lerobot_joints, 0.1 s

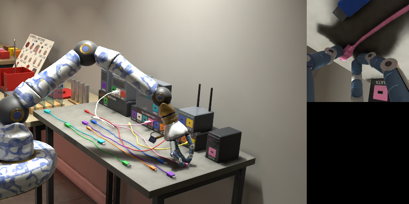R joints 3 49 -43 85 24 33 -66, 566 -378 19, 18 -45 -88, 94 35 1, 17, tips 0 -35 146, 6 4 145, -7 1 145. Torso joints 413. Base. Camera -424 -1419 653, 59 75 -28, 80 -60 6
{"j1.pos": 2.6, "j2.pos": 49.2, "j3.pos": -43.3, "j4.pos": 85.0, "j5.pos": 24.0, "j6.pos": 33.1, "j7.pos": -66.0, "grip.pos": 12, "thumb_x.pos": 0.0, "thumb_y.pos": -35.4, "thumb_z.pos": 146.4, "index_x.pos": 6.2, "index_y.pos": 3.6, "index_z.pos": 145.3, "middle_x.pos": -6.8, "middle_y.pos": 1.4, "middle_z.pos": 145.5, "t1.pos": 412.9, "forward.pos": 0.0, "left.pos": 0.0, "turn_left.pos": 0.0}

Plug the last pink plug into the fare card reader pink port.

{"j1.pos": 2.4, "j2.pos": 49.6, "j3.pos": -43.5, "j4.pos": 83.7, "j5.pos": 23.8, "j6.pos": 34.1, "j7.pos": -65.4, "grip.pos": 9, "thumb_x.pos": 0.0, "thumb_y.pos": -36.2, "thumb_z.pos": 145.8, "index_x.pos": 3.5, "index_y.pos": 2.2, "index_z.pos": 144.1, "middle_x.pos": -3.6, "middle_y.pos": 2.3, "middle_z.pos": 143.5, "t1.pos": 412.9, "forward.pos": 0.0, "left.pos": 0.0, "turn_left.pos": 0.0}
